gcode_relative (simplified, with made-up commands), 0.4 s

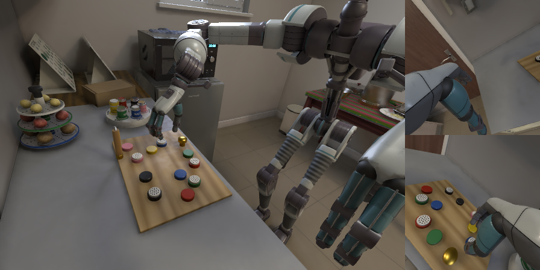R 705 -257 910, 0 0 -100, 99 15 0, 54, tips 21 21 153, 30 95 154, 6 95 154. L 721 318 1079, 0 0 -100, -100 0 0, 119, tips 22 14 152, 30 -130 154, 6 -130 154. Base. Camera 1030 312 1311, -56 -63 -53, -78 61 10

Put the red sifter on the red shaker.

T1 G91 G1 X-21.0 Y85.2 Z-12.4 A0.0 B0.0 C4.1 S53.7
